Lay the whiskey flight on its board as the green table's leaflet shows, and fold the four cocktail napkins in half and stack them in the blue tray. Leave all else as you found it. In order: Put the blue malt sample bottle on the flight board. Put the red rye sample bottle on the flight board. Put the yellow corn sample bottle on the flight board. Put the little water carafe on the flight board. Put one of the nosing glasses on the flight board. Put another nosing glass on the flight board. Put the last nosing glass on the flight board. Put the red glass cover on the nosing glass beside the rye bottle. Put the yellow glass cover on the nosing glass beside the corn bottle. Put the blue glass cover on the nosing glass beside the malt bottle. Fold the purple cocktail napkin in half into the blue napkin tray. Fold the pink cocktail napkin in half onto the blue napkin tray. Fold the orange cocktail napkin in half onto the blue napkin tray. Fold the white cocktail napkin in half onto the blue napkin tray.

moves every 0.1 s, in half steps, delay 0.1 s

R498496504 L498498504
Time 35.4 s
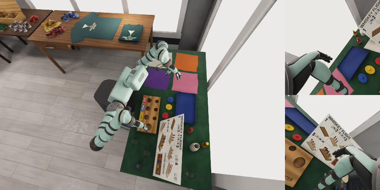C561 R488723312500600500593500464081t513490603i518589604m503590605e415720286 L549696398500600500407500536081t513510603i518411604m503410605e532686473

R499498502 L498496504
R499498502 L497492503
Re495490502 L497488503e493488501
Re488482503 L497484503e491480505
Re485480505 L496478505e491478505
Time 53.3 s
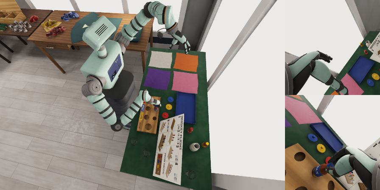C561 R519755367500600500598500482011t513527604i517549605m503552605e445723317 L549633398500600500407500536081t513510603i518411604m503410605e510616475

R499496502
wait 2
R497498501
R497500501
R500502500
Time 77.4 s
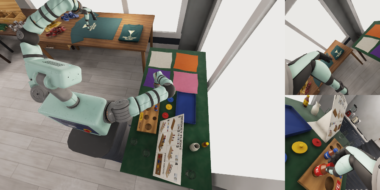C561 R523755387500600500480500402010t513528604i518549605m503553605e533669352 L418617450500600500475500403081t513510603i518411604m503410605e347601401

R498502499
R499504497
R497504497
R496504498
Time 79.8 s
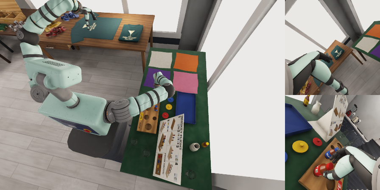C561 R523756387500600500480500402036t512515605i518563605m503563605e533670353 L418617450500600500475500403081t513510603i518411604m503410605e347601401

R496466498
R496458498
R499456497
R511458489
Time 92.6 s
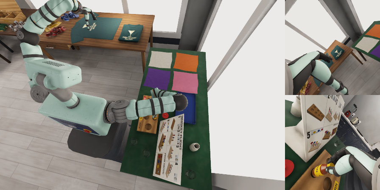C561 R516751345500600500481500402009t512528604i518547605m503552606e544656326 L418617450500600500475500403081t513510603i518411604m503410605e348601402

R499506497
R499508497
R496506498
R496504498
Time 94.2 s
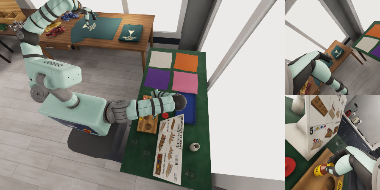C561 R516757345500600500481500402009t513528604i519548605m503552605e543660328 L418617450500600500475500403081t513510603i518411604m503410605e348601401

hold
R497500497t501518493m501489494
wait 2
Rt501514495i499493497m501492496
Rt500505499i500498499m500497499
Rt500499500i500501500m500501500
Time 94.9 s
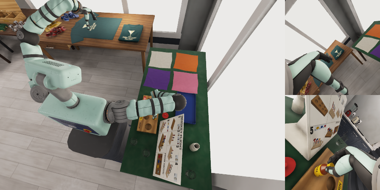C561 R516757345500600500481500402010t513527604i519547604m503551605e543660328 L418617450500600500475500403081t513510603i518411604m503410605e348601402

Ri500502500m500502500
Rt500499500i500502500m500502500
Rt500498500i500503500m500502500
Rt500495500i500508500m500506500
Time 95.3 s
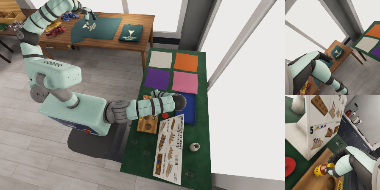C561 R516757345500600500481500402014t513525604i519550605m503554605e543660328 L418617450500600500475500403081t513510603i518411604m503410605e348601402

Rt500489500i500513501m500511501
Ri499511501m501508501
Rt499494500
Rm501501500
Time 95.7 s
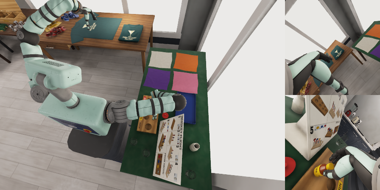C561 R516757345500600500481500402035t513516604i518562606m503563606e543660328 L418617450500600500475500403081t513510603i518411604m503410605e348601401

Ri500501500
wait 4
R498492499
R498486499
R498476499
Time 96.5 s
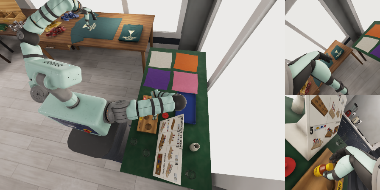C561 R516756345500600500481500402036t513515605i518563606m504564606e543659328 L418617450500600500475500403081t513510603i518411604m503410605e348601401

R498468499
R496460498
R499456497
R504456502
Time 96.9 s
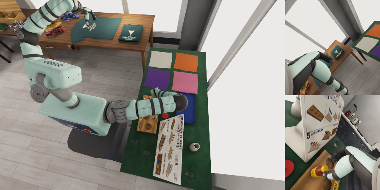C561 R516748345500600500481500402036t513515605i518563606m504564606e544654325 L418617450500600500475500403081t513510603i518411604m503410605e348601401

R510460507
R532468516500502500500
R554474527
R566478534
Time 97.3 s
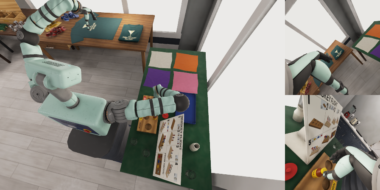C561 R523741349500600500480500402036t513515605i518563606m504564606e544649323 L418617450500600500475500403081t513510603i518411604m503410605e348601402

R571482537
R573482537
R574482536i500501500m500501500
R575484527
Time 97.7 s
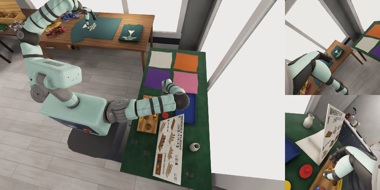C561 R540738357499600500480500402036t513515605i518563606m504564606e543648325 L418617450500600500475500403081t513510603i518411604m503410605e347601402

R576486515t500498500i500502500m500502500
R578490500t500497500i500503500m500502500
R580496486502498496500t500498500i500502500
R581498478t500496500i500504500m500503500
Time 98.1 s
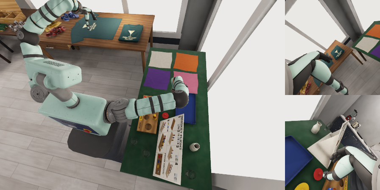C561 R558736359500600500480500402041t512513605i518566606m504566606e543649327 L418617450500600500475500403081t513510603i518411604m503410605e347601401

R582496476501498498500t500498500i500502500
R583496474t500495500i500504500m500505500
R583498474499496497500t500498500i500502500m500502500
R582498476t500495500i500505500m500505500
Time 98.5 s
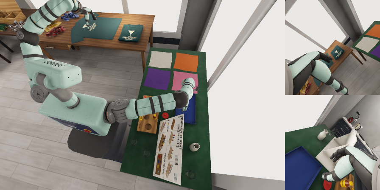C561 R577736354499600500481500402048t512509605i518570606m504570606e543652329 L418617450500600500475500403081t513510603i518411604m503410605e347601402

R580496475t500498500i500502500m500502500
R574498468t500495500i500505500m500505500
R566498463501498498500
R540500447
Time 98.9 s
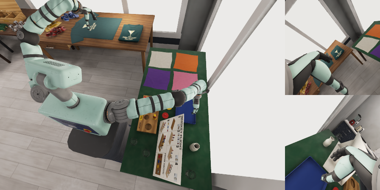C561 R594736348499600501482501402057t512505605i518574606m504574606e542660334 L418617450500600500475500403081t513510603i518411604m503410605e347601401

R512502429499498497500
R498502417
R490504411
R485504411
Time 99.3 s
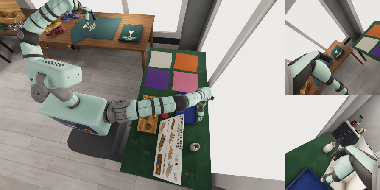C561 R595738331500600500483500401059t512504605i518575606m504575606e544655322 L418617450500600500475500403081t513510603i518411604m503410605e347601401

R485502413
R486502414
R486502414
R486502414
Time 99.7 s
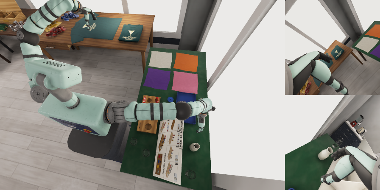C561 R593739311500600500483500401059t512504605i518575606m504575606e544649309 L418617450500600500475500403081t513510603i518411604m503410605e347601402

R487502412
R487504412
R486504416
R487508427
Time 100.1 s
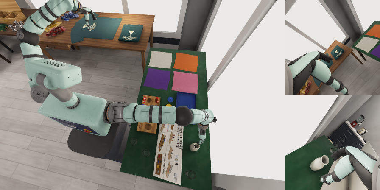C561 R591741292500600500483500401059t512504605i518575606m504575606e543645302 L418617450500600500475500403081t513510603i518411604m503410605e347601402

R492514442
R494522467
R497530488
R497534497
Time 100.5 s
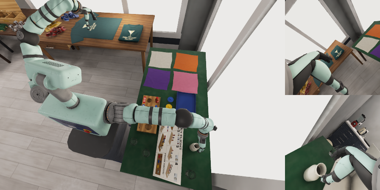C561 R590747284500600500483500402059t512504605i518575606m504575606e543648302 L418617450500600500475500403081t513510603i518411604m503410605e347601402

R496534498e506532518
R498534499e505534519
R498534499
R496532498
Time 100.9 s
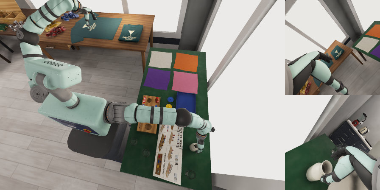C561 R590755284500600500483500402059t512504605i518575606m504575606e544656305 L418617450500600500475500403081t513510603i518411604m503410605e347601402

R498526499
R498518499
R498508499
R496502498
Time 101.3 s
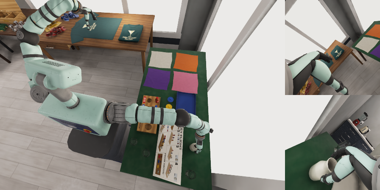C561 R590760284500600500483500401059t512504605i518575606m504575606e544660306 L418617450500600500475500403081t513510603i518411604m503410605e347601402

hold
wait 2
R497496501
R498496504t501502500i500498500m500497500
Rt501505500i500496500m500495500
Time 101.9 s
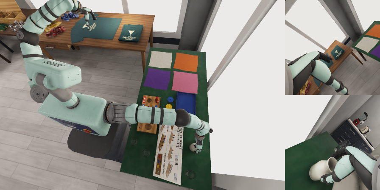C561 R590760285500600500483500401059t512504605i518575606m504575606e544661306 L418617450500600500475500403081t513510603i518411604m503410605e347601402

hold
Rt500504500i500496500m500495500
Rt500504500i500496500m500495500
Rt500504500i500496500m500495500
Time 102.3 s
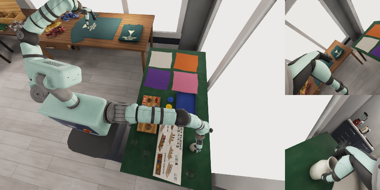C561 R590760285500600500483500401050t513508605i518571606m504570606e544661306 L418617450500600500475500403081t513510603i518411604m503410605e347601402

Rt500504500i500495500m500494500
Rt500504500i500495500m500494500
Rt500504500i500495500m500494500
Rt500504500i500494500m500494500
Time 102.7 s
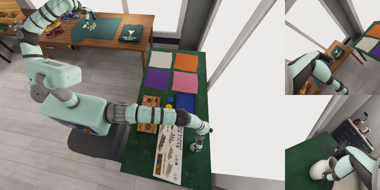C561 R590760285500600500483500401038t513513605i518565606m504562606e544661306 L418617450500600500475500403081t513510603i518411604m503410605e347601402

Rt500504500i500494500m500499500
Rt500504500i500494500
Rt499500500i500494500m500501499
Rt500505499i499496499m500496499
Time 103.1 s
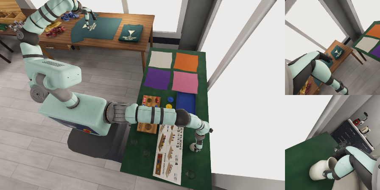C561 R590760285500600500483500401032t513516605i518559606m504561606e544661306 L418617450500600500475500403081t513510603i518411604m503410605e347601402

Rt501515497i499491497m500493498
Rt502524493i499486495m500491497
Rt502525492i500485495m500492497
Rt502525492i500484495m500491497
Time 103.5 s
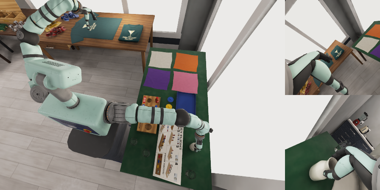C561 R590760285500600500483500401028t513518604i518557605m503558605e544661306 L418617450500600500475500403081t513510603i518411604m503410605e347601402

Rt502524493
hold
hold
R498490499
